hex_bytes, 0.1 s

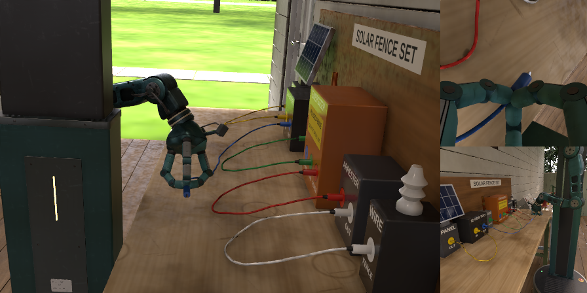R -54 413 943, 7 73 -68, -84 -33 -43, 1, tips 0 -10 137, 5 3 134, -10 6 137. Base. Camera 469, 1 32 95, 100 -5 0

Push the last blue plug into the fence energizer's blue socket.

8127727BF885863761FFF800800800800800800800800800800800800
